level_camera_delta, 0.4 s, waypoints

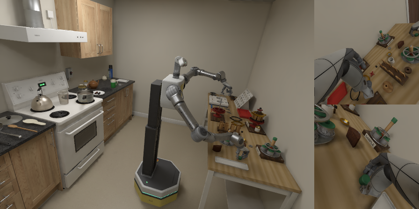R 816 913 1190, 0 100 1, 97 0 25, 37, tips 14 24 134, 25 77 135, 7 77 135, -11 43 71. L 829 531 1791, 0 100 0, -84 0 54, 26, tips 15 -21 122, 17 -80 124, 7 -47 80, -11 -44 71. Base. Camera 1772, 3 37 93, 100 -9 0

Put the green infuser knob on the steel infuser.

R500499500499501500488t501505500i500492500m500492500r500500500 L500500500500501500499t500499500i500500500m500500500r500500500 B500500500
